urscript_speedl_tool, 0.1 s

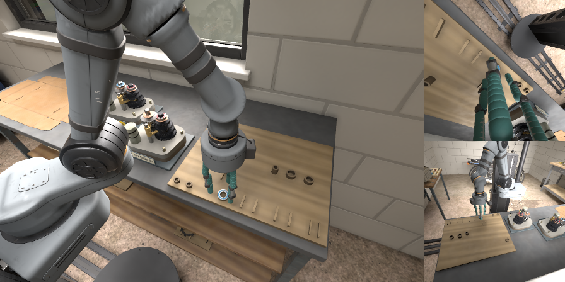R 9 508 319, -1 100 0, -50 -1 -87, 57. Base. Camera 557, -3 70 71, 100 4 0

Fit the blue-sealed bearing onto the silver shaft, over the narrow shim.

speedl(in_tool([0.003, 0.000, 0.051, 0.00, 0.00, 0.00]), a=5)
rq_move(161)
set_base([0.000, 0.000, 0.00])
